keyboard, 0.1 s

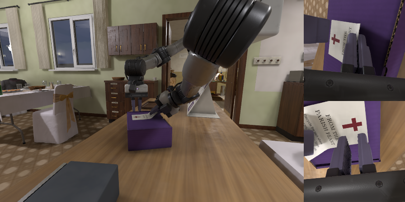R -68 146 618, 0 100 0, -99 0 -17, 14. L 8 164 617, -74 55 38, 63 77 12, 0. Base. Camera 262, 0 18 98, 100 0 0

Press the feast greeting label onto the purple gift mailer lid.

R> d1 f9 s3 L> x1
